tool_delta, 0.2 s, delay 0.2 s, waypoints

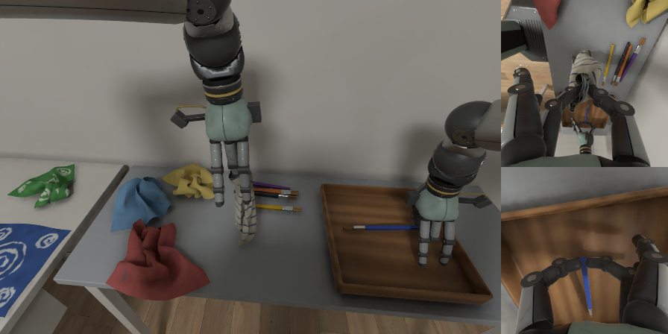R 420 516 356, 13 99 -2, -14 0 -99, 3, tips 0 -13 128, 23 77 145, 0 8 130, -23 87 141. L -23 313 360, 12 99 -1, 9 0 100, 0, tips 0 13 146, 23 -86 142, 0 -4 148, -23 -77 145. Base. Camera 551, 0 65 76, 100 0 0

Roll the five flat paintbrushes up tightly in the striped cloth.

R500500511500501500497t500509495i500501500m500485490r500501500 L494499477499503500500t500481491i500498498m500529483r500500500 B500500500
